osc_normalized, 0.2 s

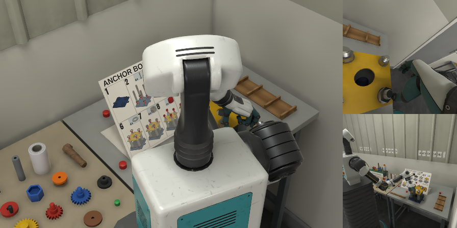R 479 -397 149, 1 0 -100, -26 -97 0, 68, tips 12 9 125, 23 92 125, 6 92 125, -10 40 66, -21 39 59. Base. Camera -539 242 1237, 70 -28 -66, -38 -92 -2

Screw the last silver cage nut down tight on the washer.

[0.098, 0.046, -0.001, 0.000, 0.000, 0.000, -0.59, -0.002, -0.021, -0.002, 0.000, 0.000, 0.000, 0.000, 0.000, 0.000, 0.000, 0.000, 0.000, 0.000, 0.000, 0.000, -0.002, 0.001, 0.001]
